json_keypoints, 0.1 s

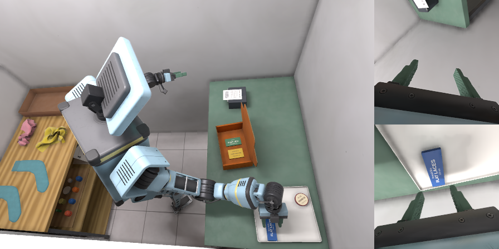R 320 -689 89, -28 -36 -89, 78 -62 0, 57. L 530 213 231, 92 -22 -33, 0 84 -54, 79. Base. Camera 125 -663 1229, 18 49 -85, 77 -61 -19
{"right": {"points": [353.8, -645.6, 196.0, 289.8, -664.5, 89.1, 350.2, -712.6, 89.3]}, "left": {"points": [420.2, 238.8, 271.2, 530.4, 254.5, 204.4, 530.3, 171.4, 258.3]}, "base": [0.0, 0.0, 0.000]}

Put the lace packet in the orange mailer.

{"right": {"points": [354.8, -647.2, 191.2, 290.4, -664.6, 84.3, 349.7, -714.0, 84.5]}, "left": {"points": [420.3, 239.1, 271.2, 530.5, 254.8, 204.4, 530.5, 171.7, 258.3]}, "base": [0.0, 0.1, 0.000]}
